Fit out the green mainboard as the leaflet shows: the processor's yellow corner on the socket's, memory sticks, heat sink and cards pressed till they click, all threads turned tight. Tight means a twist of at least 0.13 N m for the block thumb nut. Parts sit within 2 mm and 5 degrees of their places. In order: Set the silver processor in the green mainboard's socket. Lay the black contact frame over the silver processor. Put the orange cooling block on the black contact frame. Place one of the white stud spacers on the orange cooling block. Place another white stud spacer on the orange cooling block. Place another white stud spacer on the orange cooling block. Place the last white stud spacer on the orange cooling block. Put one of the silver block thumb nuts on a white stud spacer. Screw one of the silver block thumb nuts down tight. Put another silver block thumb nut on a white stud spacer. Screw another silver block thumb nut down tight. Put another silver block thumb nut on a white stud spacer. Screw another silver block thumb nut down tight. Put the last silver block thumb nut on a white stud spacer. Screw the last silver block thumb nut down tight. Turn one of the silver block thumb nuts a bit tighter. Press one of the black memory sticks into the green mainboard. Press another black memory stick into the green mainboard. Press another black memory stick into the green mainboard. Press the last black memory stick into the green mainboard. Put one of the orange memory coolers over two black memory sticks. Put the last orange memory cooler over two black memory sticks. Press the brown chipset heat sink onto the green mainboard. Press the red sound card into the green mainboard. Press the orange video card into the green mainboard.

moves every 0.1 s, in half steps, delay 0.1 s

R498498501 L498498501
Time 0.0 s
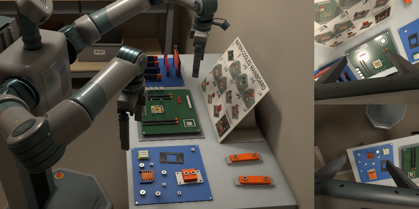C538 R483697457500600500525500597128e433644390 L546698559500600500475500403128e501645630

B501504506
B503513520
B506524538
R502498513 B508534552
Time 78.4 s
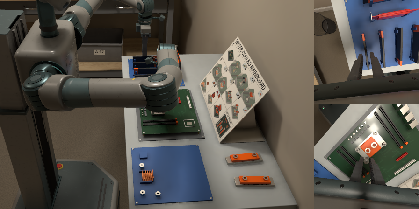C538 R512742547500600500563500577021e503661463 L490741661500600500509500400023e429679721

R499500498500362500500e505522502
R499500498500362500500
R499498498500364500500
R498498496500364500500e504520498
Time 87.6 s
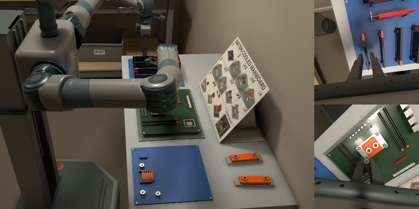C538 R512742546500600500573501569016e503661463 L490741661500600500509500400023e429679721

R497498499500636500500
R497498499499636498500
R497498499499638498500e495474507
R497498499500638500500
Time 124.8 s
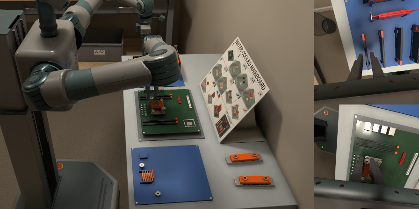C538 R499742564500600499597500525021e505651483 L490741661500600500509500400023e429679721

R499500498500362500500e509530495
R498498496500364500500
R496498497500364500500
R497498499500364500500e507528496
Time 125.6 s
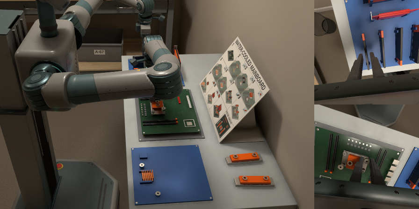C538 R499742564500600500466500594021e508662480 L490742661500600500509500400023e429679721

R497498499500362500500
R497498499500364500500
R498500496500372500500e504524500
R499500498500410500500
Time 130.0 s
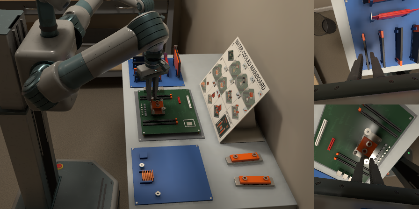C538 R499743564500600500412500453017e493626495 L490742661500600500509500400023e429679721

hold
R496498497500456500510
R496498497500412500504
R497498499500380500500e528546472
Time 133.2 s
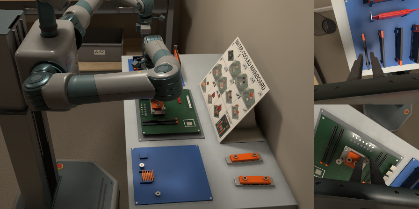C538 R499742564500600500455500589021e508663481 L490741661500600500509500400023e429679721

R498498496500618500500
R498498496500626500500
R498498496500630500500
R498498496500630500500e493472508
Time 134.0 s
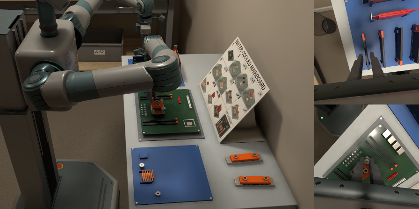C538 R499742564500600500579500561017e506655482 L490742661500600500509500400023e429679721

R498498496500630500500
R498498496498630501500
R497498495498630501500e489466514
R497498495498630501500
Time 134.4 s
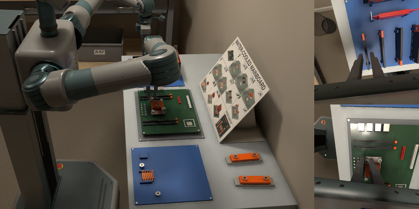C538 R499743564500600500599500487017e504650483 L490742661500600500509500400023e429679721

R497498495500628500500
R496498496500628500500
R496498496500628500500e485462519
R496498496498624501500
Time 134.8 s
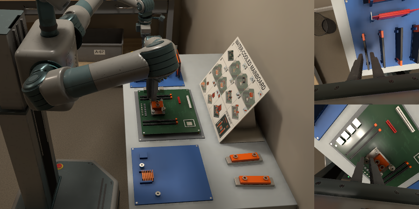C538 R499743564500600501561500421017e502644485 L490742661500600500509500400023e429679721

R496498497498602501500
R497498499500492500500
hold
hold
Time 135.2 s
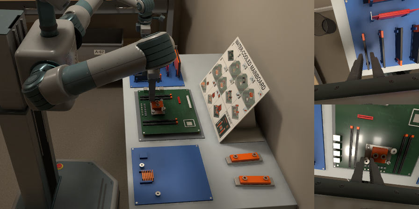C538 R499743564500600500512500401017e500639487 L490741661500600500509500400023e429679721

hold
hold
R499498498502534499500
R499498498502562499500e490478512
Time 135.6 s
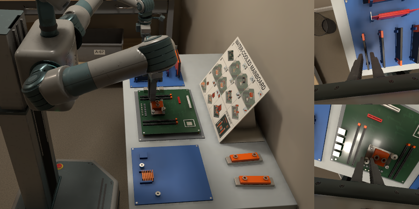C538 R499743564500600500531500405017e501641486 L490741661500600500509500400023e429679721

R499498498500560500500
R499498498500534500500
hold
hold
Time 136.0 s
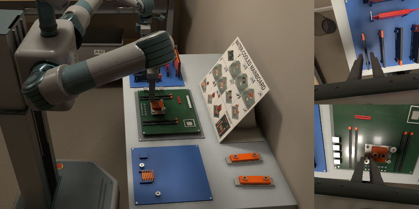C538 R499743564500600500502500400017e500637488 L489741661500600500509500400023e429679721

hold
R497498499502538499500
R497498499502574499500
R497498499500600500500
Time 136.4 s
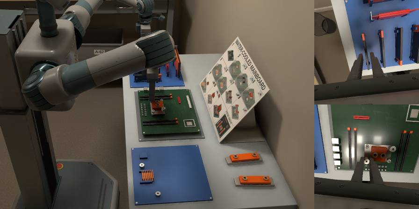C538 R500743564500600500496500400017e499637488 L490741661500600500509500400023e429679721

R497498499500600500500
R497498499500572500500
R497498499500538500500
hold
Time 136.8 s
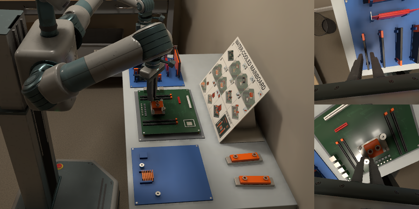C538 R499743564501600500444500417016e497632491 L490741661500600500509500400023e429679721

hold
hold
R499498498500502500510
R499498498500502500505
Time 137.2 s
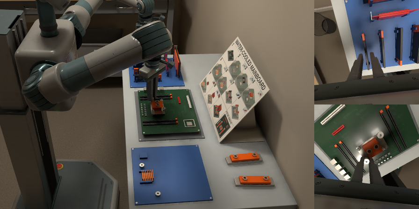C538 R499743564500600500440500420016e497632491 L490741661500600500509500400023e429679721

hold
hold
R498484496
R497460495500498500500
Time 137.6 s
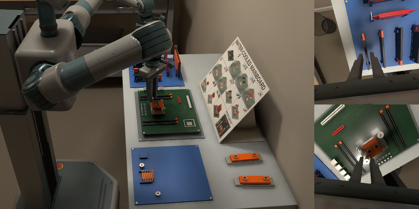C538 R500742564500600500439500421021e497632491 L490741661500600500509500400023e429679721

R498438474502488499510
R501432439502474499500
R504448397500456500500
R506476365500442500500e476514360
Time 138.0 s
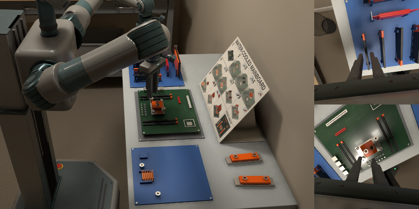C538 R500733558501600500447501415031e494628484 L489742661500600500509500400023e429679721

R506500349500434500500
R505512343500430500500
R505516343498430501500
R505516341498430501500e443556347
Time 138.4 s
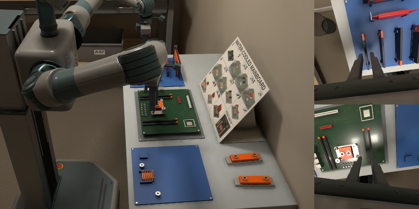C538 R501732532501600501484501401031e489632457 L490741661500600500509500400023e429679721

R506516340497430499500e430558354
R506516340499430498500e418558360
R506516340497428499500
R506514340498428501500
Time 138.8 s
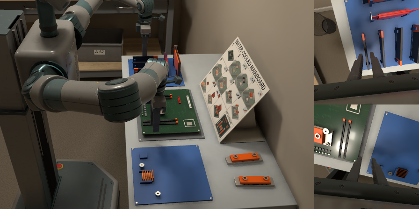C538 R503735505501600501526501404031e477643430 L490741661500600500509500400023e429679721

R506516340498430501500
R506516340498430501500e397566402
R507516342497430499500e398562417
R507514342497428499500e399558430
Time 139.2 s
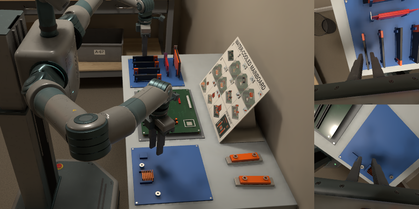C538 R504738477500600501564501423031e458655409 L490741661500600500509500400023e429679721

R508516343497430499500e408560441
R508516348497434499500e416554453
R507524376497446499500
R504536419497464499500
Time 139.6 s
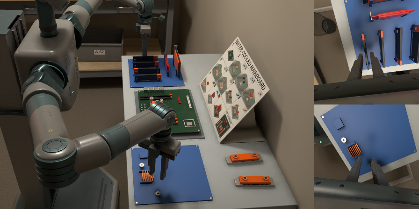C538 R505742450500600501590501456031e440666397 L489741661500600500509500400023e429679721

R502536461
hold
R501508497498498501500
hold
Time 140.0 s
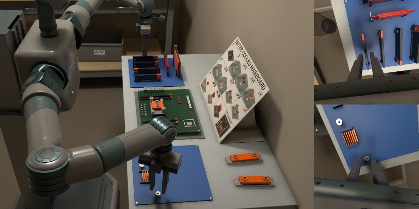C538 R506747442500600500594501466031e435671395 L490741661500600500509500400023e429679721

hold
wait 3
R499496503
hold
hold
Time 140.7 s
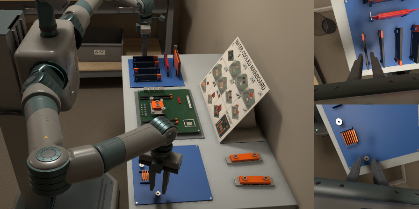C538 R506747442499600500594501467031e436671395 L490741661500600500509500400023e429679721

hold
R498512501
R498524501
R498534501e506520499
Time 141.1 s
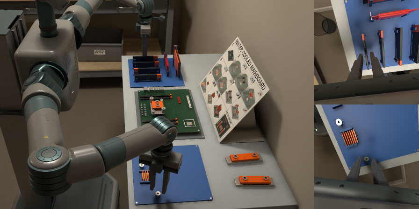C538 R506748443499600500594501467031e436671395 L490741661500600500509500400023e429679721

R497532499
R497522499
hold
hold
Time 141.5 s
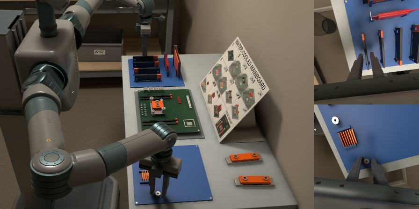C538 R506753443499600500594501467031e437674395 L490741661500600500509500400023e429679721

R498500501499500498481
hold
hold
hold
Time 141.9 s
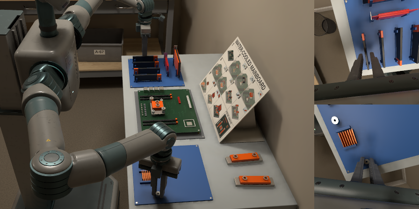C538 R506753443500600500594500467017e437674395 L490741661500600500509500400023e429679721

hold
R497498499500500500494
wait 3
R498472505502496499500
R499448516502488499500
R501438555500458500500
R503448599500426500500
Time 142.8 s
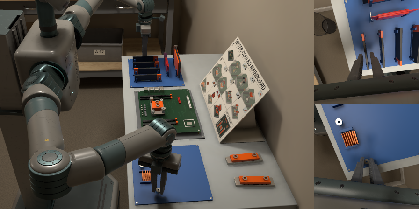C538 R506748444500600500596500471016e436673395 L490741661500600500509500400023e429679721

R503464635498398501500e596450548
R504474650500386500500e607448560
R503480656501382502500e615450572
R502482658503380501500e614456579
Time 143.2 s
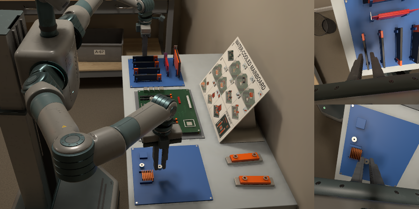C538 R507742467500600499595500531016e450665401 L490742661500600500509500400023e429679721

R502484658503380501500e619464592
R502484658503380501500e616470600
R503482656503380501500e611474609
R503482656503380501500e604476618
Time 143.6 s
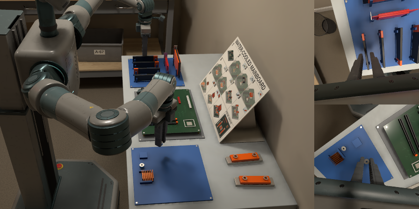C538 R508739495500600499550501586016e471658417 L490741661500600500509500400023e429679721

R504482655502382499500e599482625
R503484656502382499500e593490630
R503484656502382499500e585494636
R503484656502380499500e576500641
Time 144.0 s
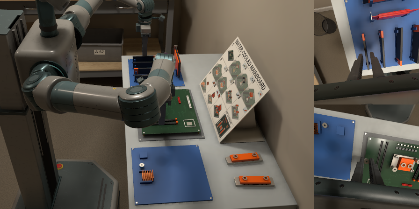C538 R509736522500600499480501598016e489654438 L490741661500600500509500400023e429679721

R503482656502380499500e567506641
R503482653502380499500e558512641
R503490647503386501500e549518637
R502500631502396499500
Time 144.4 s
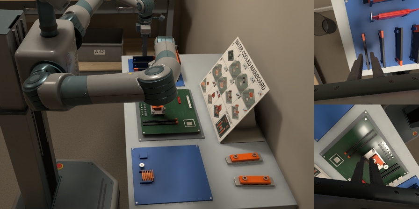C538 R510734550500600499420500560016e501654463 L490741661500600500509500400023e429679721

R500520592502428499500
R500534549502460499500
R499532516
R498516501502496499500
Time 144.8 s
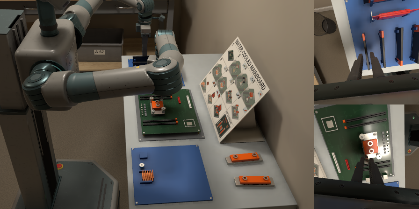C538 R510737566500600499403500522016e507658481 L490742661500600500509500400023e429678721

R498504496
hold
hold
hold
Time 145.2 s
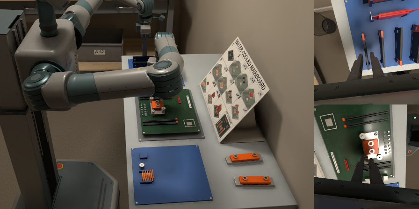C538 R510739566500600500402500522016e507660481 L489741661500600500509500400023e429678721

hold
R498498496
R497498495
hold
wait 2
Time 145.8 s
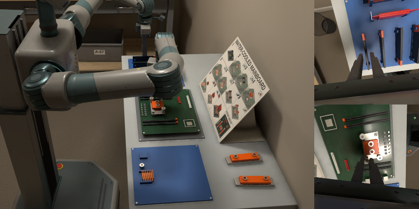C538 R510739565500600500402500522016e507660481 L490741661500600500509500400023e429678721

R499498498500498500500
R499498498500490500500
R496500497500482500500
R496504497
R496506497
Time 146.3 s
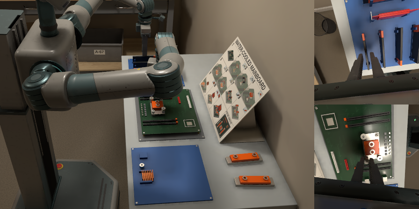C538 R510739565500600500401500517016e507660481 L490741661500600500509500400023e429678721

R499508498
R499508498
R499510498
R497510499
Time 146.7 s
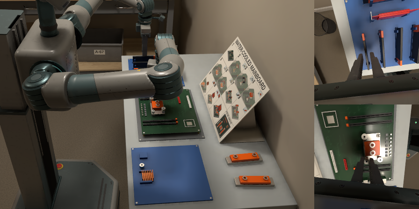C538 R510741565500600500401500514016e508662481 L490741661500600500509500400023e429678721

hold
hold
hold
R498502496500544500500e497490504
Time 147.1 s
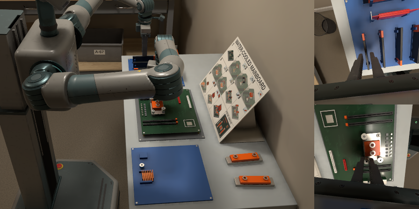C538 R510742565500600500401500514016e508663481 L489741661500600500509500400023e429678721

R498502496500590500500
R498502496500626500500
R496502497499636498500e496476509
R496502497499638498500
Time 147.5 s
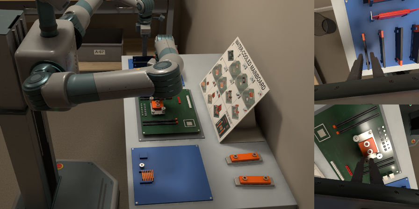C538 R510742565500600500415500553016e507660481 L489742661500600500509500400023e429679721

R497502499500638500500e493468513
R499500498500638500500
R499500498500638500500
R499500498500638500500
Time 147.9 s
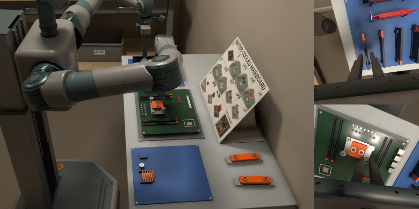C538 R510742565500600500482500598016e506654482 L490742661500600500509500400023e429679721

R499500498500638500500e491470513
R499500498500636500500
R499500498500636500500
R499500498500636500500e488466517
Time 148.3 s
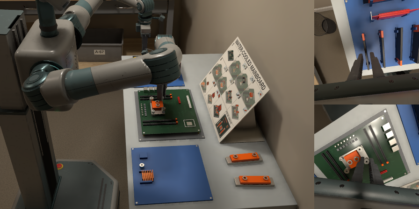C538 R510742565500600500561500580016e504649484 L490741661500600500509500400023e429679721

R499500498500636500500
R499500498499636498500
R499500498499636498500e485460523
R499500498500636500500
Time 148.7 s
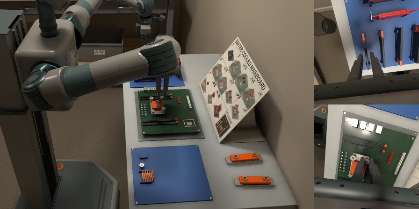C538 R510742565499600500600501509016e502643486 L489741661500600500509500400023e429679721

R498500496500636500500e480456526
R498500496500636500500
R498500496500636500500
R498500496500638500500e474452538
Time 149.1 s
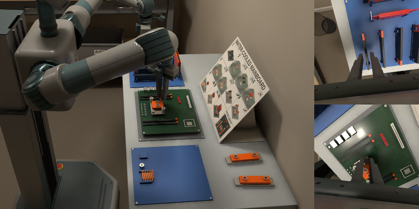C538 R510742565499600501574501433016e499635490 L490742661500600500509500400023e429679721

R498500496498638501500
R498500496498636501500
R498500496497636499500
R498500496497636499500
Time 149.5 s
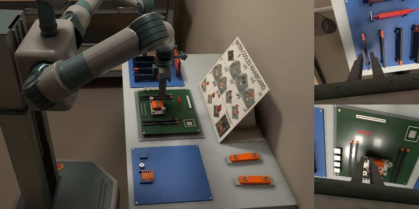C538 R510742565499600501500501400016e494626496 L490741661500600500509500400023e429678721

R498500496499636498500
R498500496499636498500e456454565
R498500496499628498500
R498500496498590501500
